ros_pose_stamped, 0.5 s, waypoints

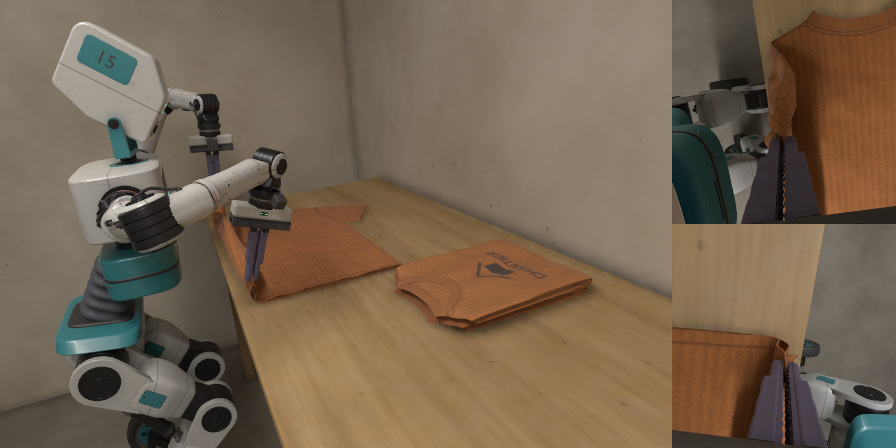R 291 -367 863, -31 0 -95, -95 0 31, 4. L 289 135 968, -8 0 -100, 100 0 -8, 3. Base. Camera 178 -1324 1284, 31 89 -32, 93 -36 -10
right_pose: {position: {x: 0.2908, y: -0.3675, z: 0.8629}, orientation: {x: 0.697, y: -0.700, z: -0.112, w: 0.109}}
right_gripper: {position: 0.0038}
left_pose: {position: {x: 0.2888, y: 0.1348, z: 0.9682}, orientation: {x: -0.706, y: -0.707, z: 0.030, w: 0.028}}
left_gripper: {position: 0.0033}
base: {forward: 0.0000, left: 0.0000, turn_left: 0.000}

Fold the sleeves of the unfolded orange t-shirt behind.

right_pose: {position: {x: 0.3061, y: -0.3668, z: 0.8620}, orientation: {x: 0.693, y: -0.692, z: -0.140, w: 0.143}}
right_gripper: {position: 0.0009}
left_pose: {position: {x: 0.3341, y: 0.1350, z: 0.9626}, orientation: {x: -0.706, y: -0.702, z: 0.067, w: 0.063}}
left_gripper: {position: 0.0011}
base: {forward: 0.0001, left: 0.0000, turn_left: 0.000}
